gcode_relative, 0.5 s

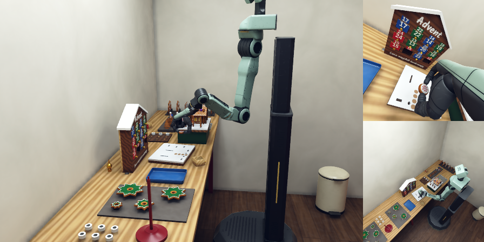R 445 265 1030, 0 -1 -100, 96 -27 0, 16, tips 22 31 129, 23 80 130, 8 53 81, -13 50 71. Base. Camera 6 1972 1611, 24 -93 -28, -97 -24 -2

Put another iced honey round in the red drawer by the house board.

G91 G1 X-50.7 Y8.0 Z-43.6 A-0.1 B0.0 C2.3 S13.7
